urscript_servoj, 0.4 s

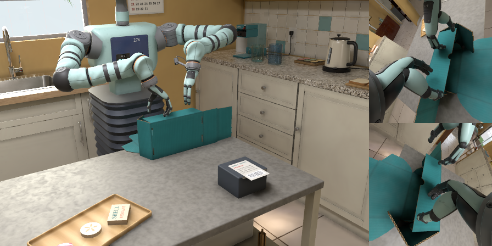R joints 64 40 -54 102 98 -92 36, 451 -58 173, -12 -20 -97, 48 84 -24, 49, tips 13 6 105, 18 68 105, 4 69 105. L joints 81 57 -75 113 94 -70 59, 445 89 203, -17 6 -98, -77 62 17, 55, tips 12 -6 105, 18 -73 106, 4 -74 106. Torso joints 308. Base. Camera 1636 -644 605, -81 48 -34, 52 85 -3
servoj([1.1154, 0.7039, -0.9412, 1.7867, 1.7055, -1.6134, 0.6211]) # right
rq_move(100) # right
set_thumb([0.013, 0.006, 0.105]) # right
set_index([0.018, 0.068, 0.105]) # right
set_middle([0.004, 0.069, 0.105]) # right
servoj([1.4124, 1.0023, -1.3164, 1.9797, 1.6358, -1.2210, 1.0346]) # left
rq_move(81) # left
set_thumb([0.012, -0.006, 0.105]) # left
set_index([0.018, -0.073, 0.106]) # left
set_middle([0.004, -0.074, 0.106]) # left
set_torso([0.308])
set_base([0.000, 0.000, 0.0000])

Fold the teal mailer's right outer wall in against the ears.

servoj([1.1107, 0.6939, -0.9570, 1.7634, 1.7017, -1.6205, 0.6135]) # right
rq_move(70) # right
set_index([0.018, 0.077, 0.106]) # right
set_middle([0.004, 0.077, 0.106]) # right
servoj([1.1226, 1.1575, -1.0667, 1.7184, 2.1561, -1.0674, -0.2064]) # left
rq_move(86) # left
set_thumb([0.012, -0.007, 0.105]) # left
set_middle([0.004, -0.072, 0.106]) # left
set_base([0.000, 0.000, -0.0001])
